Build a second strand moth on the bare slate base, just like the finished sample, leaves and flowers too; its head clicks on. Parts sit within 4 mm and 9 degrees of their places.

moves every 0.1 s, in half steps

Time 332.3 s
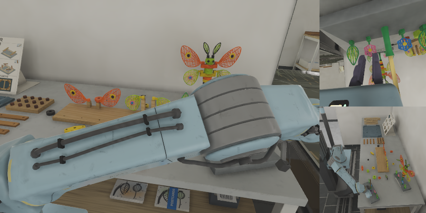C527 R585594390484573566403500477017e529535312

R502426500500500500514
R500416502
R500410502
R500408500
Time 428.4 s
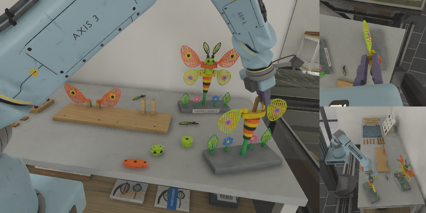C527 R584564389544589511523501403011e508483334

R502512498
R502512500
R500508502
hold
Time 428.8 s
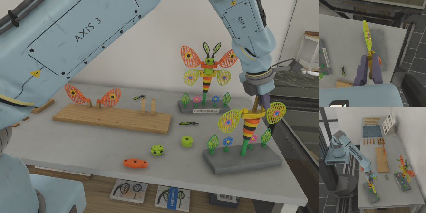C527 R584567389544589511523501403011e509483335

R500500500
hold
R500502500500500502500
R502506500499500506500
R502512500499500513500
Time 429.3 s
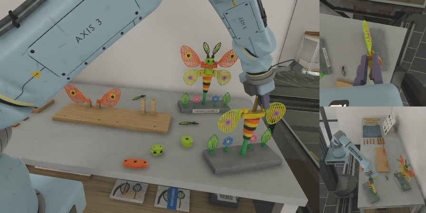C527 R584567389543590511522501403011e509484334

R502514500499500513500
R500510500498498511506
R500506500499500506500
hold
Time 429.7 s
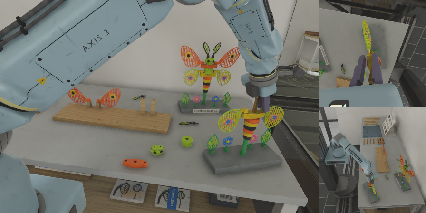C527 R584570389535593510523502403017e513488334

hold
R500498500
R499496496
R499492494
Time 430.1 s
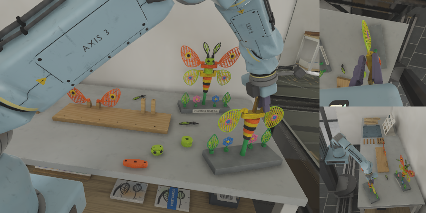C527 R584569388535593510522502403017e512488333

R499480496
R498470498
R496458499
R496454499e491484488
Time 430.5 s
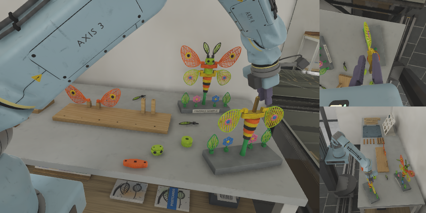C527 R584562388535593510522502403017e510485332

R498470498
hold
hold
hold
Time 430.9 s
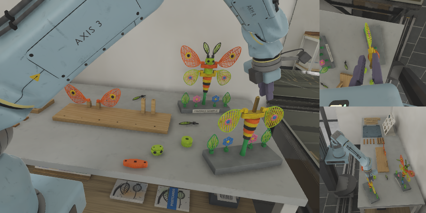C527 R583559387535593510522502403017e510483331

R500472500500502498500
R496446501500506498500
R481440506501510496500
R468456511501516494531
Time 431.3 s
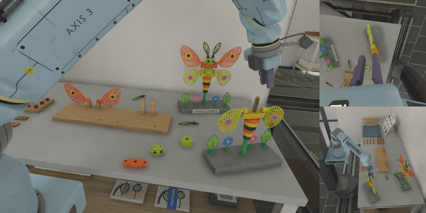C527 R581549388538592508517502401017e506479331

R456490513500520492500
R450524514500520492500
R450546514500522490500
R448552515498526490500
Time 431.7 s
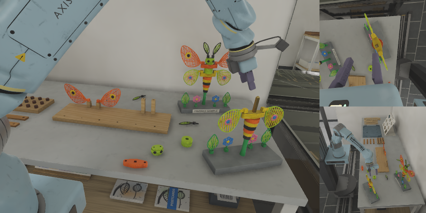C527 R570555391545589501500501400048e498473337

R446556515498526488500
R448558515498526488500
R446560513498528490500
R440568515498528488500
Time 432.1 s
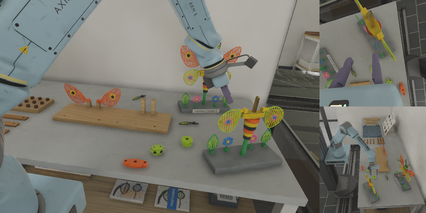C527 R558568394551585489479500402048e491474350

R432574518498526488500e476524570
R425580522496522491500
R421586523497514495500
R419588525
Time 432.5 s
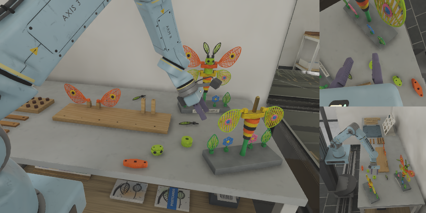C527 R544584398554582481467500406048e485480366

R425588522
R431588521
R448576515
R467560509e501538533
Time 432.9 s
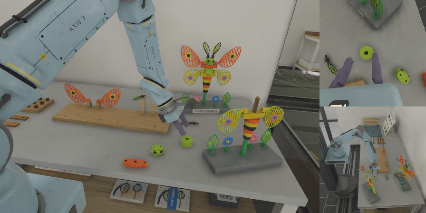C527 R529603403555582481467500406048e481490379

R486534503
hold
R498500500
hold
R502502500
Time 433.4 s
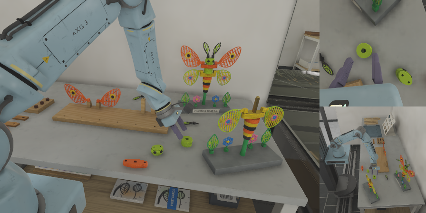C527 R527607403555582481467500406048e482493381

R510516498502500502500
R520530496
R523532493
R519528494500500500495
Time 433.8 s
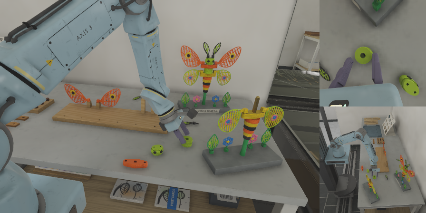C527 R530611403554582482467501406048e485497382

R512516500
R505506503
R501500504
hold
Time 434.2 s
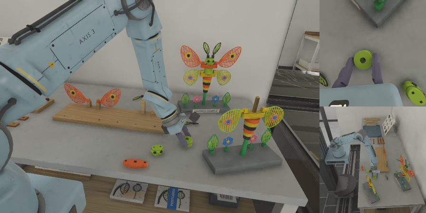C527 R532614402554582482467501406043e486499383

hold
R500498500500500500494
hold
R500500500
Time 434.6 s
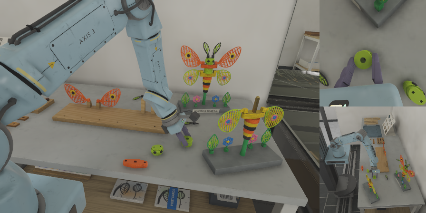C527 R532614403554582482467501406039e486499383

hold
hold
R500494500500500500497
R500486500
R500476500
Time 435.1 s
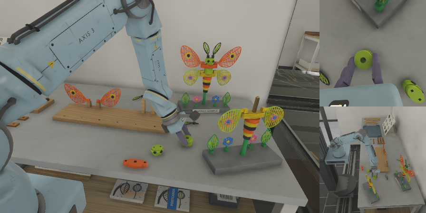C527 R532613403554582482467501406039e486498382

R500472498
R500480498
hold
R500500502
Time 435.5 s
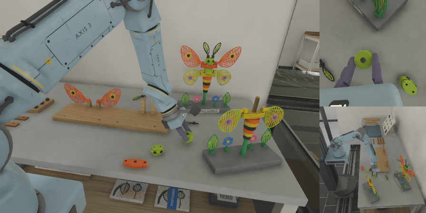C527 R532608402554582482467501406039e485495380

hold
R500494500
R500468500
R500436500500504500500
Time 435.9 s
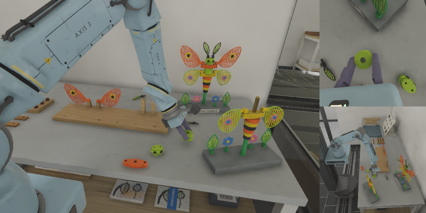C527 R532606403554582481467500406039e484493379

R500402498500516500500
R502382498500528500500
R505370495500536500500e483440446
R512370491500540500500e488450451
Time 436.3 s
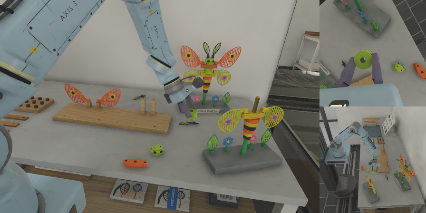C527 R532581402550582472450501413039e480479369

R539382480500540502500
R565398468500538502500
R593420458498528500500
R607440455498516500500
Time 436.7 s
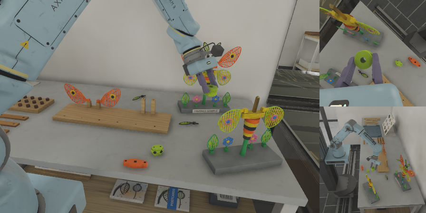C527 R545559396540583460429500429039e482474361

R613456452500508500500
R609464453
R594480460
R570496471
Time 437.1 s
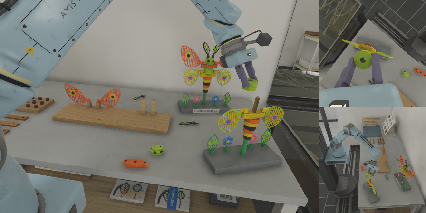C527 R569551386538583459427500432039e492479357

R536502486
hold
R500500500
hold
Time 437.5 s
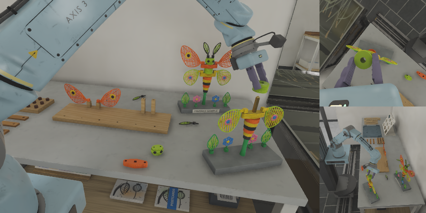C527 R573551384539583459427500432039e495481357

R500502500
R500508500
R500516500500500502500
R500518500
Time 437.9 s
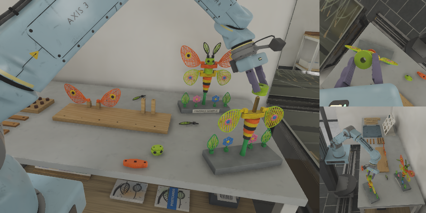C527 R573553384538583459427500432039e495481357

R500516500
R500518500
R500526500
R500548500
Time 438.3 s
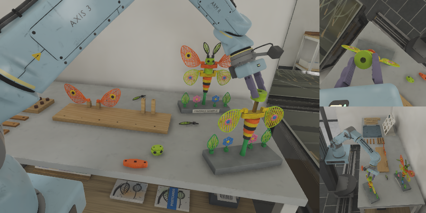C527 R573559384538583459427500432039e496483358

R500566500
R500552500
R500526500
R500508500
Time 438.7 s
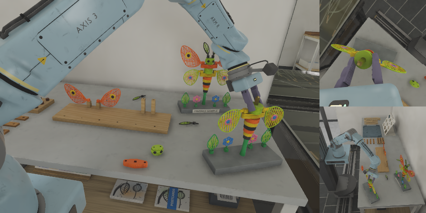C527 R573568384538583459427500432039e499487360

Re505502493
hold
hold
R498500500500500500506
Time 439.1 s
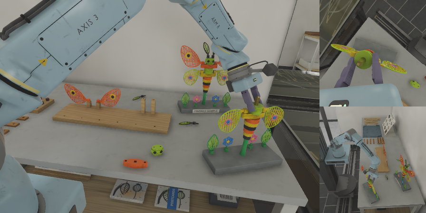C527 R573568384538583459427500432039e499487359

hold
R500500500
hold
hold
R498498498
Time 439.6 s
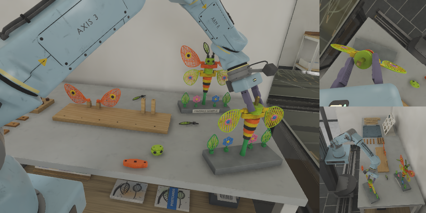C527 R573568384538583459427500432045e499487359

R494494501
R489480506
R485468515
R480456521
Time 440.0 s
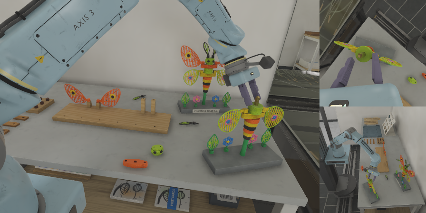C527 R570563386538583459427500432045e497485359

R476452521500502500500
R468456511500510502500
R457468499500522502500
R437490491500536500500
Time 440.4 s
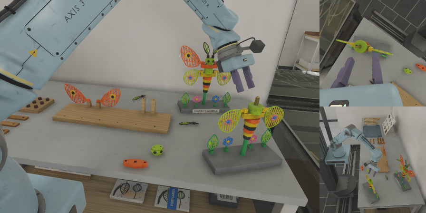C527 R562555387533584456419500441045e492480359

R416510489500546500491
R411522486500554502500
R413526485502558502500
R416530487502560500500
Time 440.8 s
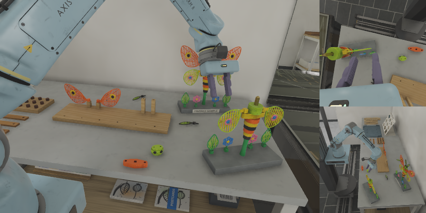C527 R543559385512584448402500478036e487478362

R420528490500560500500
R423528492500560502500
R423526492502560502500
R427524491502560500500e500492490
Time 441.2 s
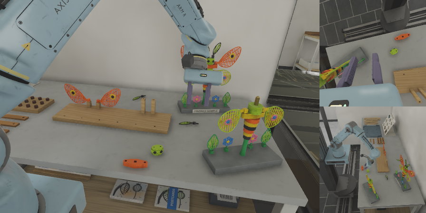C527 R528565383491585448402500517036e484477362

R429524492502560500500
R427526495502562500500
R427526495502560500500
R429528494502560500500
